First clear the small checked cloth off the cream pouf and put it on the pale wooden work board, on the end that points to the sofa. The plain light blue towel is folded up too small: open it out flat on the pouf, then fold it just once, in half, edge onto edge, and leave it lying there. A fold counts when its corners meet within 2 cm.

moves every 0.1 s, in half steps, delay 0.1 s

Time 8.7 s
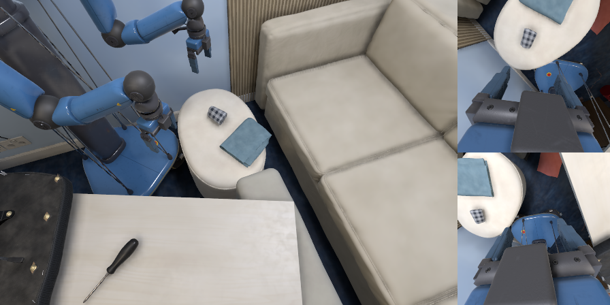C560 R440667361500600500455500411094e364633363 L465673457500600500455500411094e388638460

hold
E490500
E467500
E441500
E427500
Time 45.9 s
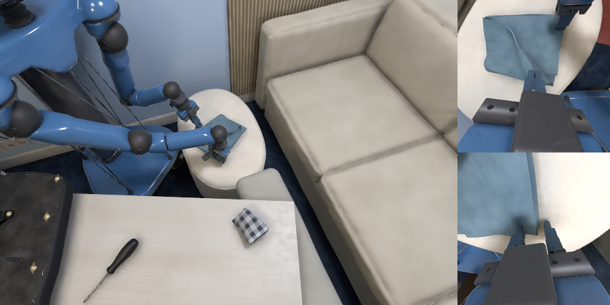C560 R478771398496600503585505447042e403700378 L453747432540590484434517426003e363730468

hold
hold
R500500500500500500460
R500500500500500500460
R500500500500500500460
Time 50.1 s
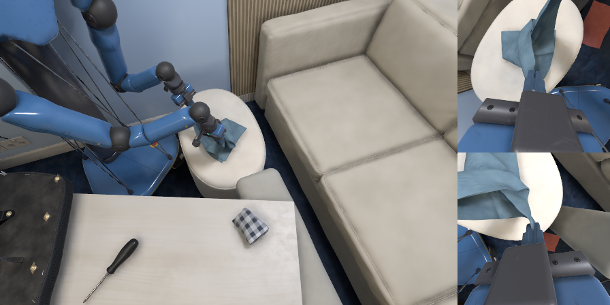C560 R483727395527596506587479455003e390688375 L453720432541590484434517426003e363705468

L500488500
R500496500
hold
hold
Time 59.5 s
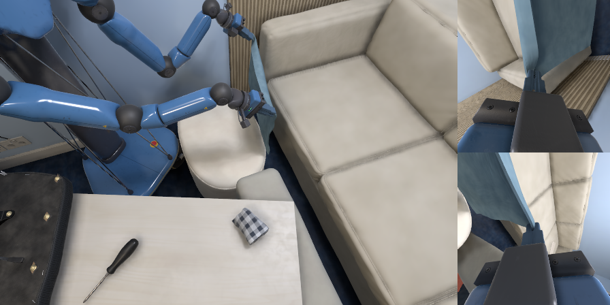C560 R535685400581557512557418509003e410662378 L519684513574566510435568534003e418694478

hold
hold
R499508498 L500510500
R499520498 L502522499
R499540498500500497500 L500540497
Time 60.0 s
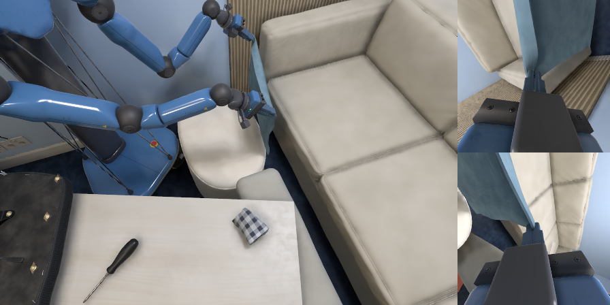C560 R535686400581557512557418509003e409662378 L519686513574567510435568534003e418694478

R496556495 L496556495
R486570493 L486572493500500503500
R474578491498500501500 L475580492
R458584488498500507500 L460584490498500504500
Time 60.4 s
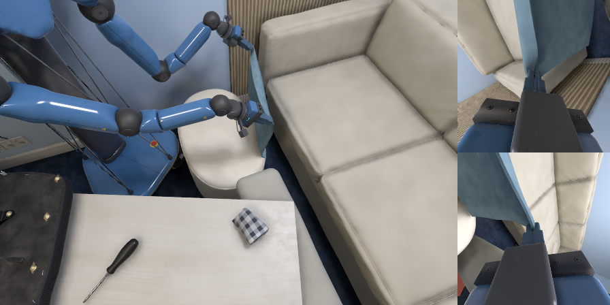C560 R533699399581557512556418509003e407665377 L517700512573567510434567534003e412697475

R447582487498500510500 L447582487497500505500
R439580487498500513500 L439578487497502508500
R434580485499500514500 L431578488495502510500
R432578485499500514500 L429576487493502511500
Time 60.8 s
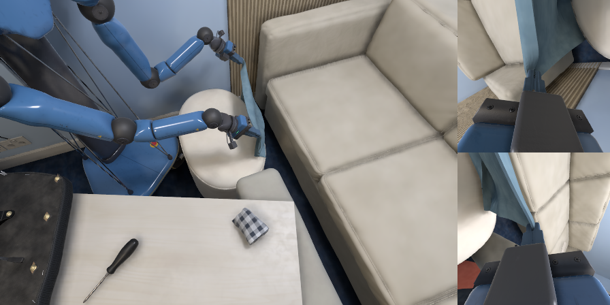C560 R521718396577563511563423510003e399676375 L505718509570571507431564533003e399701469

R429576487497500515500 L427574486490502513500
R426574487497500515500 L425572486487504516500
R423572487498500513500 L420572487487504519500
R421570488498500513500 L419572488486504520500
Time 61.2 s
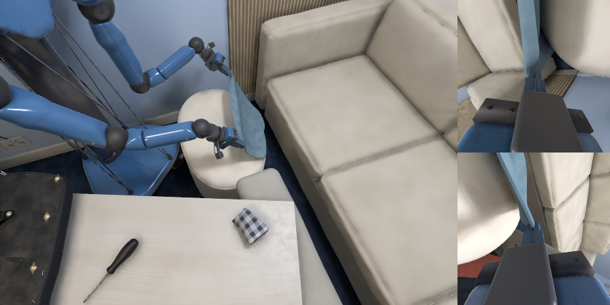C560 R505735393569571510571430511003e387685373 L488735506562578500425559529003e388702463

R421568488497500515500 L419570488483506520500
R421564488497500515500 L419566488481504521500
R421562488497500515500 L419560488481504521500
R424556489497500515500 L416556488483504523500
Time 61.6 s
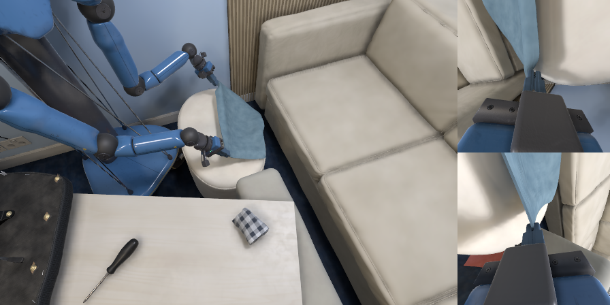C560 R487749391561578509578438512003e375693371 L470750504549586487418551525003e382703459

R427552489499500517500 L416552488483502523500
R428546490499500517500 L417546489483500523500
R430542489496500517500 L419542488483500523500
R433538489496500517500 L424536489485502523500
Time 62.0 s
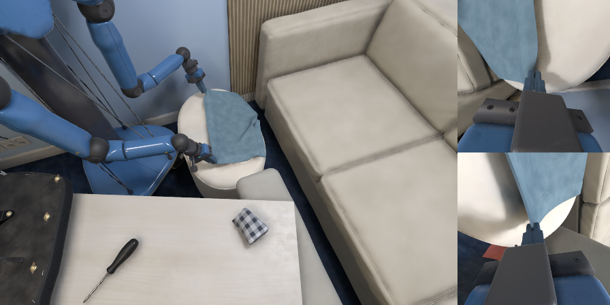C560 R471760388552585507584448513003e364698369 L452761501535590474410540519003e380702456

R436532489499500517500 L428532490489502520500
R440524491499500517500 L434526491492500518500
R445518492497500515500 L443520491493498516500
R452514494498500513500 L452514494495500515500
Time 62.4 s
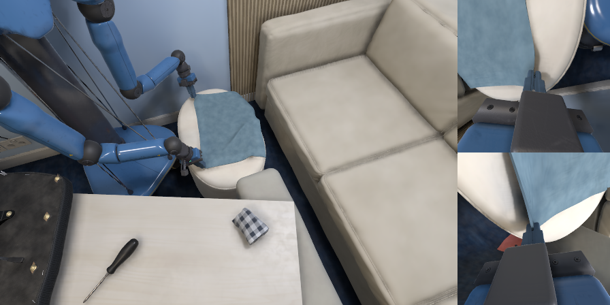C560 R457767386541591506590459514003e357700368 L437767499522592466406529517003e379702454

R461510494498500510500 L461510494498500513500
R473508497498500507500 L473506497499500508500
R485504497500500506500 L483504499500500506500
L492504499
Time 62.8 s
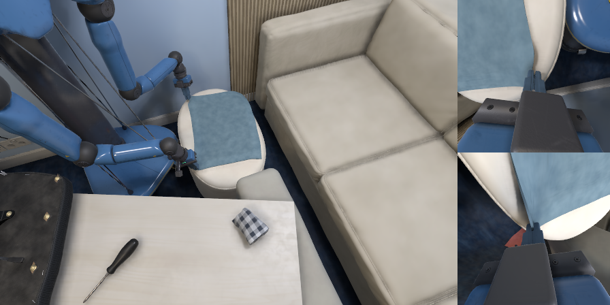C560 R450769385535594505592465514003e352701367 L429769498515592464404522516003e379702452

R499500498
L499502498
hold
hold
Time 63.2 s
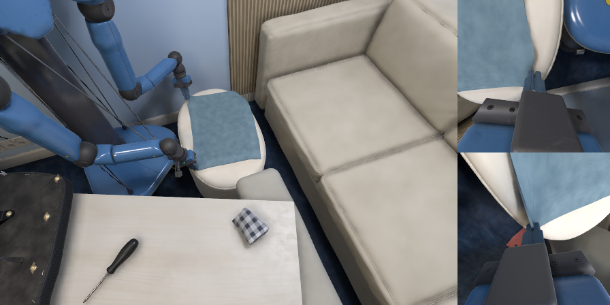C560 R449769385534594505593466514003e352701367 L429769498515592464404522516003e378702452

hold
hold
R500500500500500500540 L500502500498500501540
R500500500500500500540 L500502500498500501540
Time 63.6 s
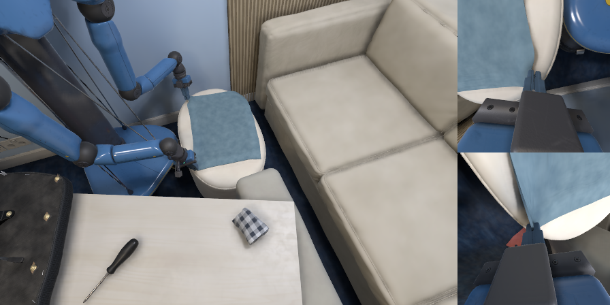C560 R449769385534594505593465514003e352701367 L428769498515592464404522516003e378702452

R498500501500500500540 L500502500501500502540
R498500501500500500540 L500502500501500502540
R500498500 L500500500500500500540
hold
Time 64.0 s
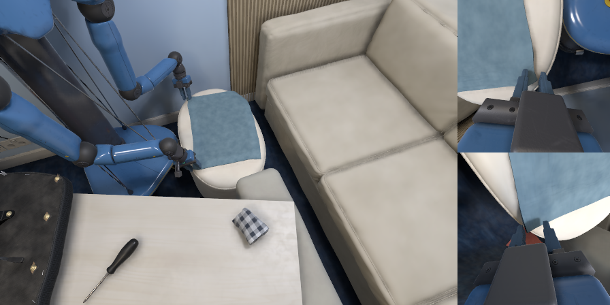C560 R449769385534594505593465514043e352701367 L428770498514592464403521516031e379702452

hold
hold
R500500500
hold
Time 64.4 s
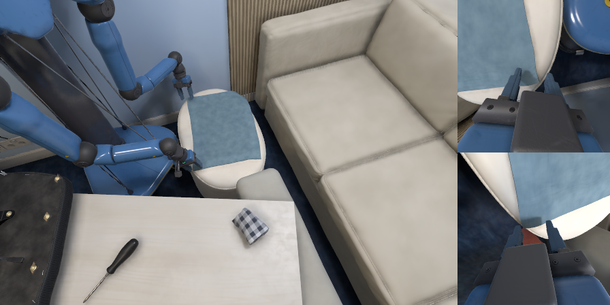C560 R449769385534594505593465514050e352701367 L428770498514592464404521516050e379702452

hold
R499496498500500503500 L503496500501496502500
R497492500 L504492499498490504500
R494484500500500506500 L504484499495482507500
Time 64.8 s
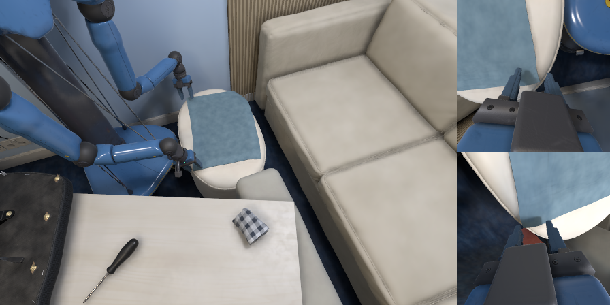C560 R449769385533594505593466514050e352701367 L429769498514592464403520513050e378702452

R492478499498500507500 L506478498495476507500
R492476499498500507500 L506476498494474508500
R492478499499500508500 L506478498494474508500
R494484500499500508500 L507484499495480507500
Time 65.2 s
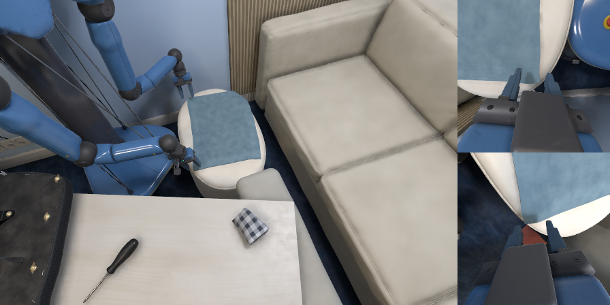C560 R447764385529596504595471514050e352701367 L430764497516592463401515495050e378702452

R497490500 L503490497497488505500
L502494499498494501500
R499498498
hold
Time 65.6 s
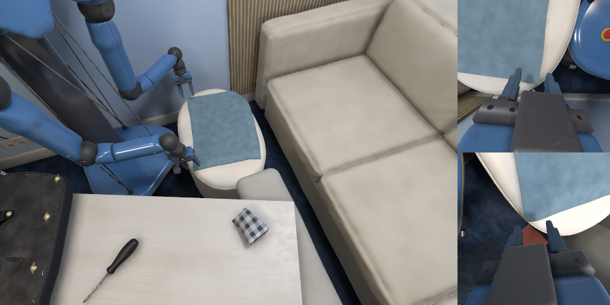C560 R447762385526597504595474514050e353701367 L431763497516591463402512486050e378702452

hold
R501508502502498499500 L500506500500498500500
R501520502504498499500 L499514498497494500500
R503532500509496498500 L497524497496492498500
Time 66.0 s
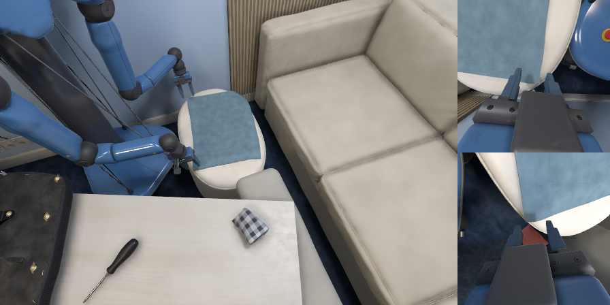C560 R447764385526596505595473515050e353701367 L431764497517591462402512485050e378702452

R504540502512494495500 L496530498496490498500
R504542502509494495500 L497532497496490498500
R504536502507496496500 L499528498497492497500
R504524502 L500520500
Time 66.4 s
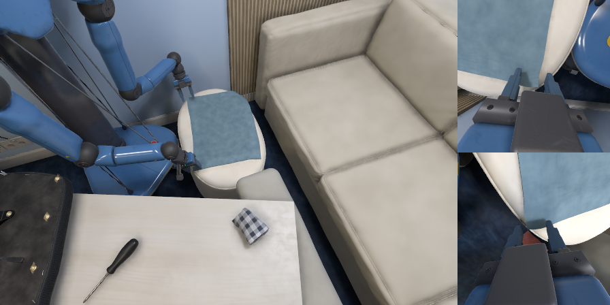C560 R448772385528595512594470517050e353701366 L430770496521590461403513478050e379702451

R503512500502498499500 L500514500500498500500
R503504500
L500504500
hold
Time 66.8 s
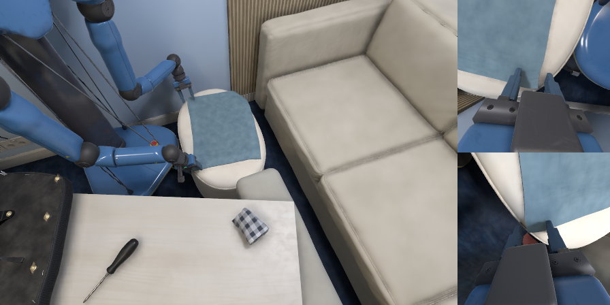C560 R448775385529595514593469517050e354700366 L430772496522589461404514476050e379702451

R500502500
R500502500500500500460 L500504500500500503460
R500502500498500501460 L500504500500500503460
R500502500498500501460 L500504500501500502460
R500502500498500501460
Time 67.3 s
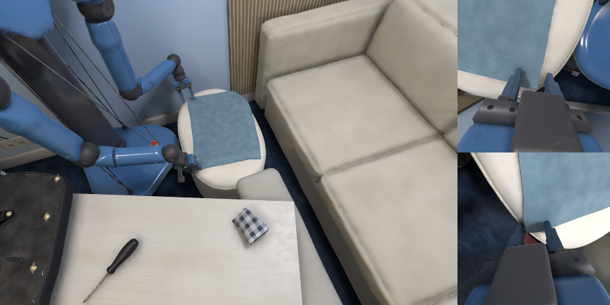C560 R448774385530595514593468517037e354701366 L430772496522589461404513476050e379702452

R497504500500500503490 L499504498500500503460
R500508500501500502490 L497506497498500504490
R502508499500500500492 L497506497498500501492
R500508500498500501492 L497506497500500503494
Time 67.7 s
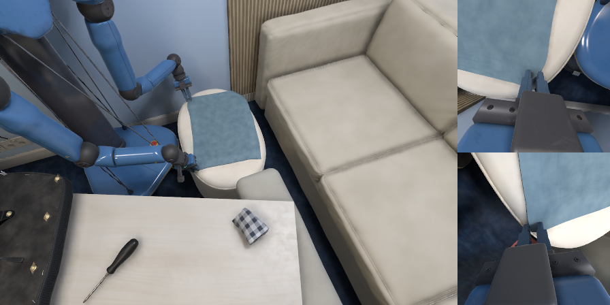C560 R448774385530594515593468517015e354700366 L431772497523589461404514476012e379702452

R502510499498500501493 L497506497500500503494
R503510500498500501493 L502506499498500501490
R502510499498502501493 L500506497500500503495
hold
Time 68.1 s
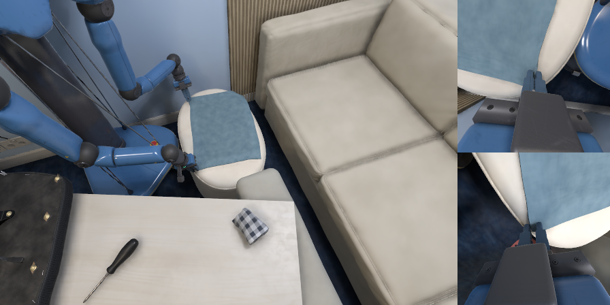C560 R448774385530594515593468517012e353701366 L430772497523589461404514476005e379702452

hold
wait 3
L497506497498502501490
hold
hold
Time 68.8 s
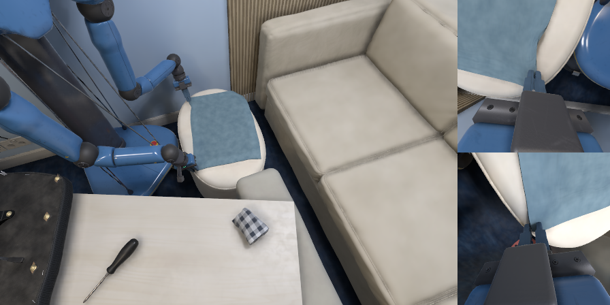C560 R448774385530594515593468517012e353701366 L430772496522589461404514476003e379702452

hold
R502510499497500503500 L499506498500500503500
R493508498497502505500 L496504498
R480502496497504508500 L490500498500504506500
R461494494495506515500 L482492497499508508500
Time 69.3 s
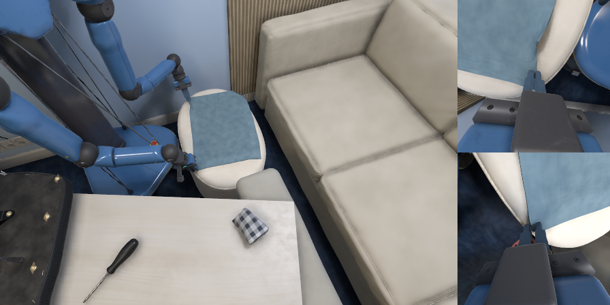C560 R447773385529595515594469516011e353701366 L430772496522589461404514477003e379702451

R441486493494508521495 L475484498499512511500
R430478492494510524500 L470480496499514511500
R428472493494512524500 L469478498499514511500
R434470494493512522500 L469478498498514513500
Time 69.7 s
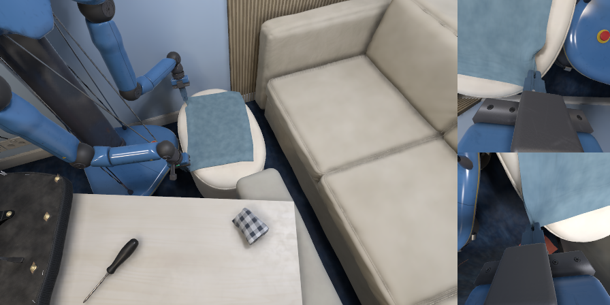C560 R436770384517598510598481511004e348702365 L425769496513590459401507484003e379702451

R439474494494510521500 L475480498498512513500
R455480494497508515500 L482486500499510508500
R470488496498504510500 L487492500500506506500
R486494499500502506500
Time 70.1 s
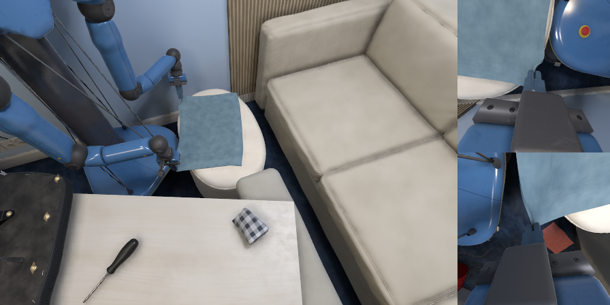C560 R424764383504600506600495504003e343702365 L419765496502591458400499493003e379702452

hold
L500500500
hold
hold
hold
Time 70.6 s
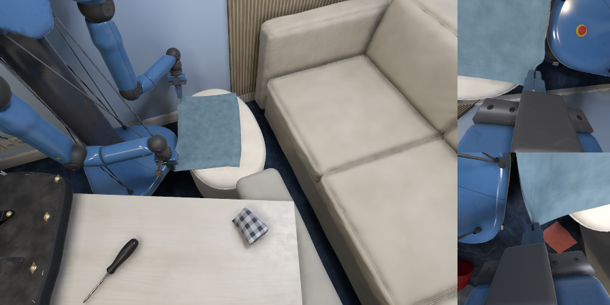C560 R422763382502600505600498503003e342702365 L419764495500590457400498494003e379702452

hold
R506494500499500498500 L508494501500500497500
R515486503499500493500 L517486501502500493500
R530476504501500486500 L532476504503498485500
R541466505502502480500 L546466505503494479500
R556454504500502476500 L562454508503494473500
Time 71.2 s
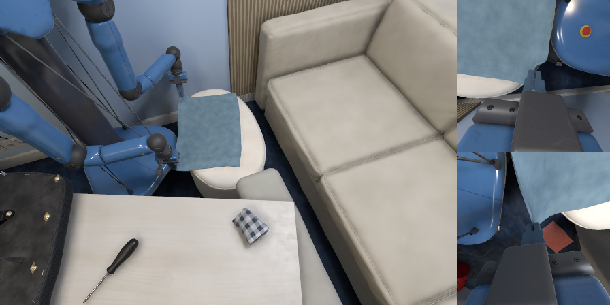C560 R425760383507600505600492503003e342702365 L423761496506591458400504493003e379702452

R566448506499502472500 L574446510502494469500
R577448507499502472500 L583446511504494470500
R583452508499500474500 L589450511505496475500
R589466508499500480500 L593462513504498483500
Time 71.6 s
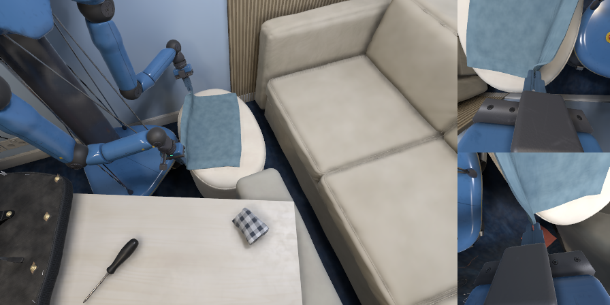C560 R440750384527596505596473502003e346702366 L438750498526589462404524489003e379702453

R593480507498502486500 L598474513504498489500
R597496509499502490500 L598492513
R596510510499500493500 L597508512
R589524508498500494500 L593524513500500503500
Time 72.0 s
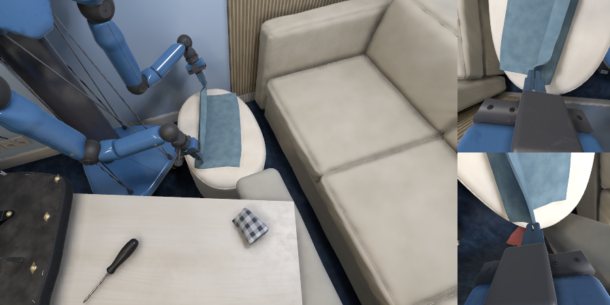C560 R460745386538592504592462501003e360699368 L459745500534587464406533489003e386702462

R583534508 L586534511500502506500
R573540506 L576540511500502506500
R565544505497500497500 L566542509500500506500
R554546504499500496500 L556544507501500504500
